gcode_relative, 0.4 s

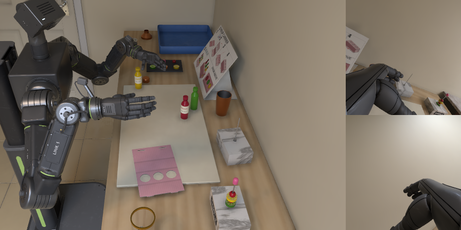R 423 -392 489, 83 53 -14, 55 -77 34, 81, tips 13 -10 103, 18 89 104, 3 90 105, -11 90 102, -24 88 86. L 488 96 311, 16 -95 -28, -99 -16 0, 81, tips 13 10 103, 18 -89 104, 3 -89 105, -11 -90 102, -24 -88 86. Base. Camera 410 -1140 1009, 11 78 -61, 99 -11 3

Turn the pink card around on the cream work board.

T1 G91 G1 X0.1 Y0.0 Z-0.1
M100 (base) 4.5 -77.6 -1.0
